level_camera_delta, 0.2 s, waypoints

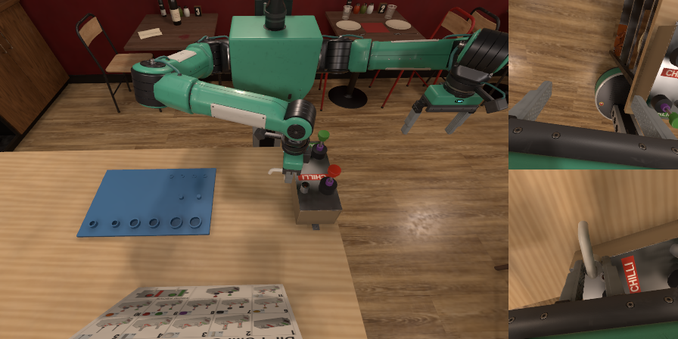R 98 564 421, -1 100 0, 12 0 99, 24. L 468 441 483, 0 100 0, -100 0 0, 110. Base. Camera 758, -1 79 62, 100 1 0

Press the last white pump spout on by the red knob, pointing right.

R540500510500498499476 L499500500500500500500 B500500500
